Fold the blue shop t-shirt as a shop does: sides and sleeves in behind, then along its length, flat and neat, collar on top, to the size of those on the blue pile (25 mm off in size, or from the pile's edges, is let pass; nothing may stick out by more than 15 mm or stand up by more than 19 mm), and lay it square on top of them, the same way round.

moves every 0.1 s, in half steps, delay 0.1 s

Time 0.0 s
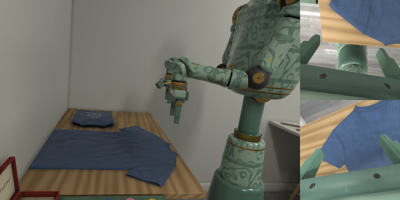C511 R533567592500600500505500400110e604514576 L533566488500600499494501600110e603511469

hold
R500502500 L500502500
R500510500e500512500 L500510500e500512500
R500522500e500526500 L500522500e500526500
R500534500e501538502 L502534499e501538502
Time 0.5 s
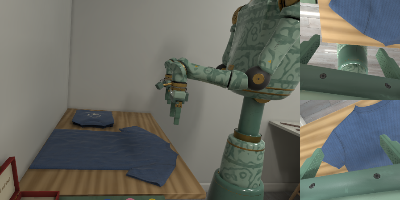C511 R533568592500600500505500400110e604514576 L533568488500600499494501600110e603512469

R500542500e500542500 L500542500e500542500
R501552502e501544497 L500552500e499544498
R500554500e500542496 L500554500e498544497
R502546499e501542497 L500546500e499542498
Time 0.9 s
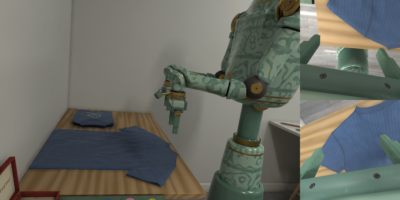C511 R533579592500600500505500400110e604523576 L533578488500600499494501600110e603521469

R502540499e500542500 L500540500e500542500
R500540500e500542500 L502540499e500542500
R500538500e500542500 L503540501e501542502
R500540500e500542500 L500540500e500542500
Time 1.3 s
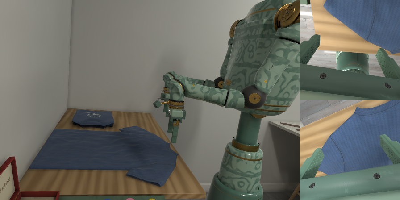C511 R533588592500600500505500400110e604532576 L533587488500600499494501600110e603530468

R500542500e500542500 L500540500e500542500
R500542500e500542500 L500542500e500542500
R500540500e500542500 L500542500e500542500
R502540499e500542500 L500540500e500542500
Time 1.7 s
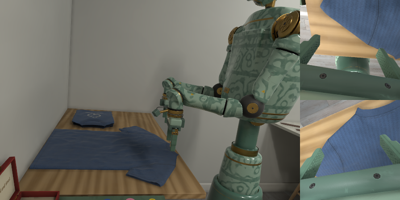C511 R533597592500600500505500400110e604541576 L533597488500600499494501600110e603539468

R502538499e500542500 L500538500e500542500
R500540500e500542500 L503538501e500542500
R500538500e500542500 L503538501e500542500
R501538502e500542500 L500540500e500542500
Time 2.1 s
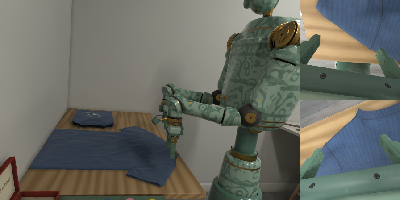C511 R533606592500600500505500400110e604550576 L533605488500600499494501600110e603548468

R501538502e500542500 L500538500e499542503
R502534499e501542502 L500532500e500542504
R501522497e500536504 L500522500e500536504
R500508500
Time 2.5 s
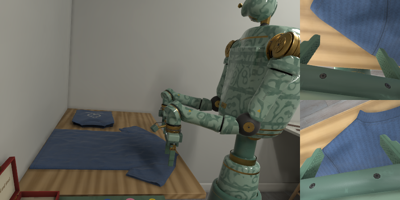C511 R533614592500600500505500400110e604559576 L533613488500600499494501600110e603557469

hold
hold
hold
hold
hold
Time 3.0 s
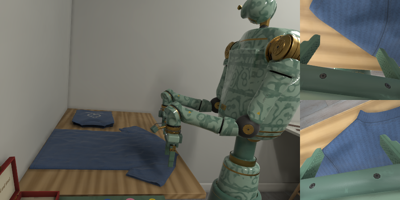C511 R533614592500600500505500400110e604562576 L533613488500600499494501600110e603560469

R500498500e499510503 L502498499e502510503
Re501522506 Le502522508
Re501530509 L500500500e502528511
R500500500e501528509 Le500526512
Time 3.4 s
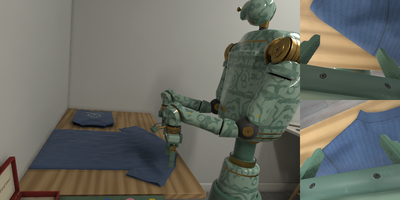C511 R533614592499600500505500400110e604564577 L533613488500600499494501600110e604562470

R500502500e500522507 L500500500e501520509
Re500512504 Le501512506
hold
hold
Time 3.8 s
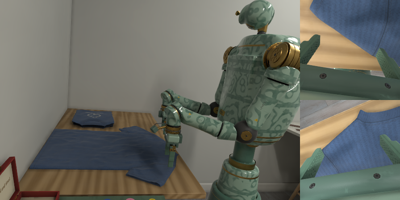C511 R533614592499600500505500400110e604568578 L533613488500600500494500600110e604566472

R489486509500500504460 L496490509500500500460e492496498
R474472520500502512460 L489476518500500500460e481494499
R464464526499504514460 L485466522500500500460e478492510
R460460530500504516464 L484462528500498500463e474490515
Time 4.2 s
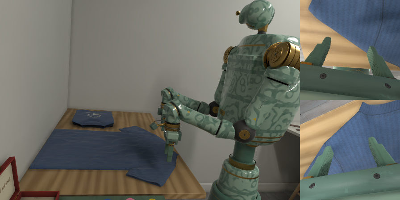C511 R530610595494600500504500400068e603568579 L532610491500600499494501600070e602566472

R455454533501504518500 L481458532e468486509
R449448536500504521500 L481454534e462484506
R447446540501504522500 L479450535e460482507
R445444541501504522500 L477448536e460478519
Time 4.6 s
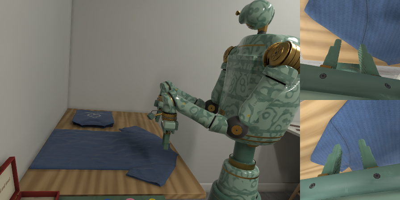C511 R519600602480598500501500400034e598567582 L528601498500600499493501600034e595563474

R442440543501504522500 L476446539502498499500e460476523
R442440543501504525500 L477444541e459472521
R441440541501504525500 L476444539e456470516
R442438543501506525500 L476444539e455466514
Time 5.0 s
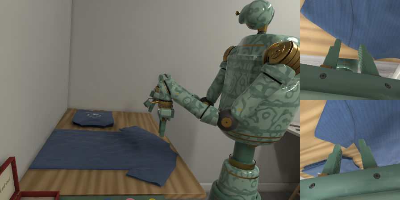C511 R507587611464593501498501400034e590564585 L523589506500600500492500600034e587558478

R442440543502506524500 L476446539500498500500e454466513
R444442542502506524500 L476446539e455462510
R447444540501504522500 L479450535e454460504
R450446538500504521500 L481452534e453458495
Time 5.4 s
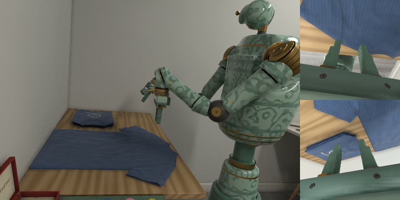C511 R494575620448586504494501400034e581560587 L517577515500600500491500600034e577550481

R455452533500504521500 L483456531e455458494
R458456531501504518500 L484458528502498499500e460458495
R463460528500504516500 L486464524e466462497
R471466522501502513500 L489470520e472466495
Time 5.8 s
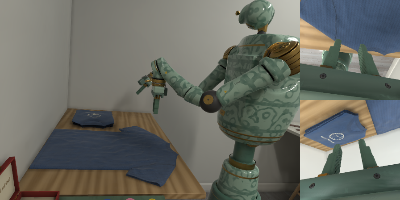C511 R484564628437578505491500400034e573555589 L513568521500600500490500600034e567541480

R484480512 L494482513e484480496
R495492503500500504500
hold
hold
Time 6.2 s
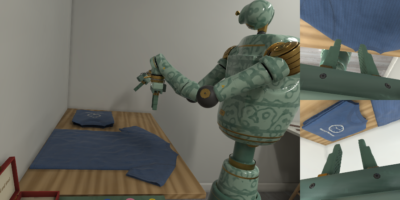C511 R481561630433574506491499400034e570553589 L512565523501600500490500600034e563536480

hold
hold
R500502500 L500502500e497500495
R500510500e485502474 L502510499e486500480
R502522499e476506459 L502522499e479506468
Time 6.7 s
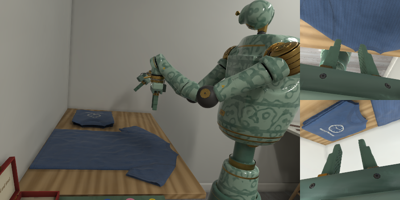C511 R481562630433574506491500400034e571553589 L512565523500600500490500600034e563536479

R501534497e475516457 L499534498e475514466
R500542500e476524463 L500542500e475520468
R500550500e477528465 L501552502e478526471
R500550500e481530472 L500550500e480528474
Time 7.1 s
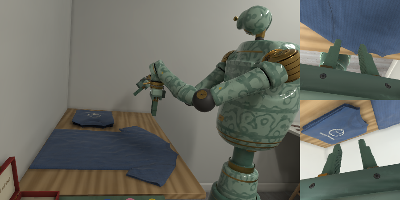C511 R481570630433574506491499400034e566556580 L512574523500600500490500600034e559539472

R500544500502502499500e483532480 L502544499e482528481
R500538500e484532484 L502540499e483526482
R503540501e485532486 L502540499e482526485
R502538499e486534487 L500538500e483526487
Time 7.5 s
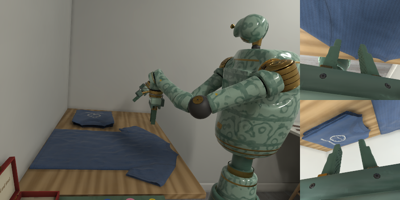C511 R481580630433574506490500400034e562563575 L512584523500600500490500600034e555545468

R502540499e486534487 L500538500e483526487
R500538500e485534490 L502538499499500498500e483526487
R500538500e485534490 L502538499e483526487
R500540500499500498500e485534490 L501540502e483528487
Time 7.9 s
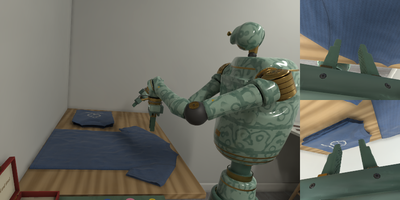C511 R481589630433574507490500400034e559571572 L512593523501600500490500600034e551551464

R502540499e485536490 L500542500e482528485
R502540499e487538489 L500540500e482526485
R500540500e486536487 L502540499e482526485
R501538502e484534488 L502538499e480524486
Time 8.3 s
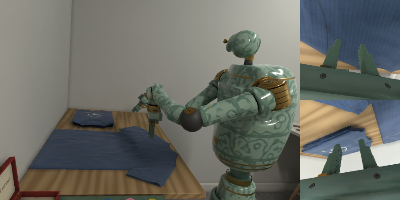C511 R481598630434575506490500400034e556579570 L512602523501600500490500600034e547557462

R502538499e484536488 L502538499e479522484
R500538500e483534487 L503538501e478518485
R500534500501500502500e480532486 L503534501e476512486
R501524502e480528489 L500524500e476506486
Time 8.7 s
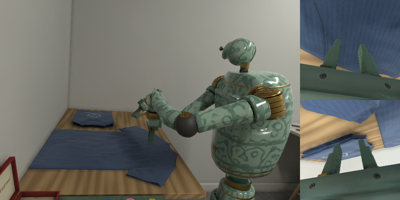C511 R481607630434575506490500400034e553586567 L512610523501600500490500600034e543562459

R502512499e482512489 L502512499e482492489
R502500499e489496493 Le492484493
L503498501501500502500
hold
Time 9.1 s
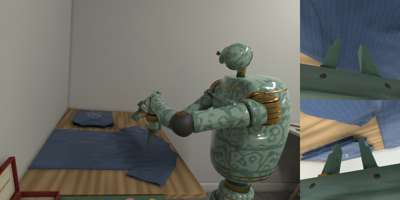C511 R481608630433574506490500400034e549589565 L512612523500600500490500600034e539560456

hold
hold
B500499501
B501495507
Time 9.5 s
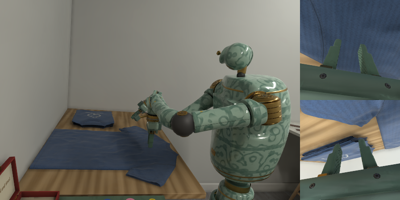C511 R481609630433574506490500400034e549589565 L512613523500600500490500600034e539560456

B502489517
B504483528
B506477538
L500500500 B507471547
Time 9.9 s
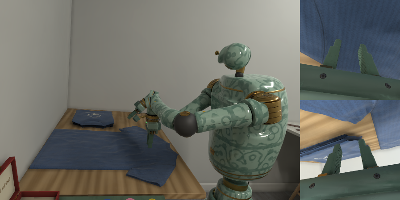C511 R473609626433574502496500400034e546589565 L511613521500600500484500599034e541561456

B509466556
B510462563
B511458569
B512455573
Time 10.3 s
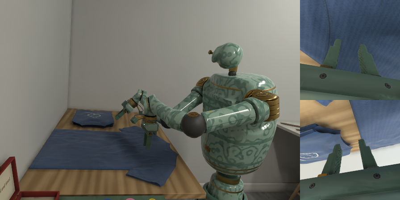C511 R453609612434574491514500401034e536589565 L508613515500600500467500594034e548561456

B513452577
B514451580
B514451581
B514451580
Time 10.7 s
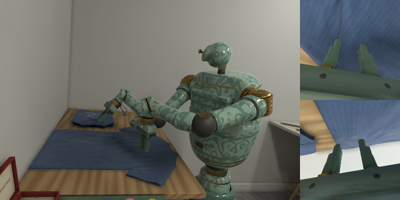C511 R429609588438574475536500407034e521589562 L505613507500600500446500584034e558561459

B513452578
B513454575
B512457570
B510461565
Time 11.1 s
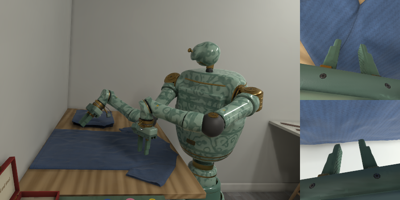C511 R412609559445574462557500418034e508589555 L504613498500600500428500570034e568561464

B509465558
B508469550
B506475541
B504481531
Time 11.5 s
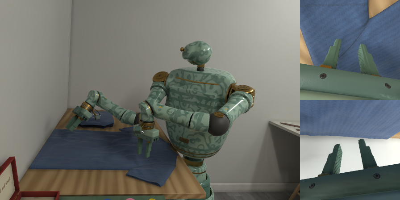C511 R404609537452574453570500428034e499589548 L505613492500600500418500557034e574561469

B503487521
B502493511
hold
hold
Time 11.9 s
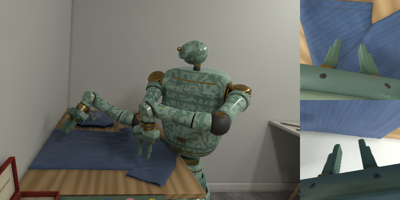C511 R402609529455574451574500432034e495589544 L506613490500600500415500552034e576561471

R501498497 L503500501
R498504480500498500500 L508504493500498500500
R496512461500496500500 L513510486500496500500
R493516444500496500500 L519514477500496500500
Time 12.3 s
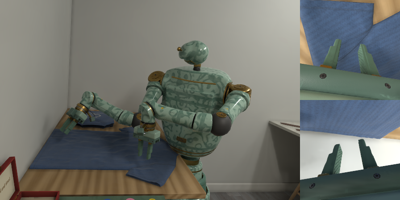C511 R402610526455575450574500433034e495588544 L507613489500600500414500551034e576561471

R491518433500494500500 L522516474500496500500
R491520424498494501500 L522518471500494500500
R490524420498494501500 L524518470500492500500
R490524415500494500500 L528520468500492500500
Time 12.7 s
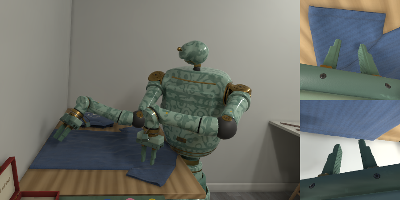C511 R400614511458574448577500436034e495585542 L512617483500600500412500548034e582563468

R488524416500492500500 L528520468500494500500
R488524416498492501500 L526520469500494500500
R488524419498494501500 L526520469500492500500
R491520424501494502500 L525520472500494500500
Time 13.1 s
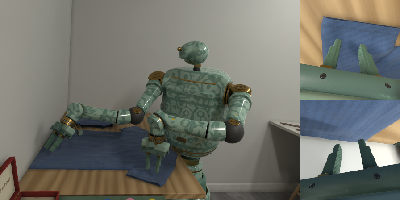C511 R397620493461574446581500441034e490581540 L517622476500600500410500543034e588565466

R490518432500494500500 L522516474500494500500
R491516441498496501500 L519514477
R492514451498496501500 L517512481500496500500
R497506471 L510506490
